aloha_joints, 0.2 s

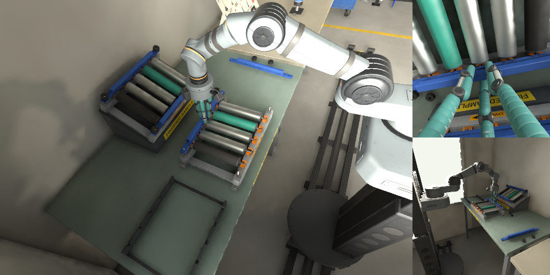R joints -6 0 60 65 -18 65 -41, 690 72 99, 0 0 -100, -50 87 0, 25. Torso joints 866. Base. Camera 333 597 799, 34 -49 -80, -88 -46 -10
[-0.109, -0.008, 1.040, 1.134, -0.313, 1.136, -0.710, 0.20, 0.866, 0.000, 0.000, 0.000]

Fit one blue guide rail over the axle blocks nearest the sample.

[-0.109, -0.008, 1.049, 1.138, -0.307, 1.119, -0.705, 0.13, 0.866, 0.000, 0.000, 0.000]
